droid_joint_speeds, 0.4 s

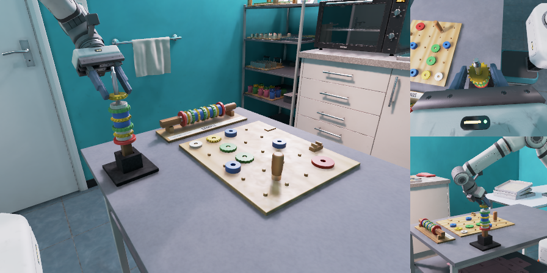R joints -55 32 90 -29 93 -36, 414 321 228, 12 -69 -71, -99 -16 0, 50. Torso joints 443. Base. Camera 227 -328 389, 51 75 -42, 81 -58 -4

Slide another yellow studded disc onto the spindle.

[0.00, 0.04, 0.02, 0.00, -0.04, 0.03, 0.41, 0.000, 0.000, 0.000, 0.000]
